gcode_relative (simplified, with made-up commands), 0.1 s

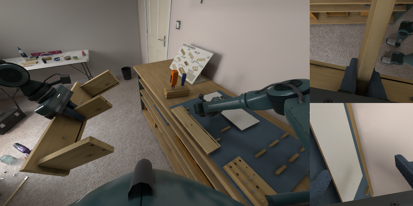R 542 -467 106, 30 -92 -26, 8 -24 97, 110. L 417 258 231, 7 -44 -90, -99 -10 -3, 14. Base. Head -5 42. Camera 113 -7 551, 74 -7 -67, -9 -100 0

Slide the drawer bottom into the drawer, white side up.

T2 G91 G1 X0.0 Y0.0 Z0.0 A0.0 B0.0 C0.0 S0.3
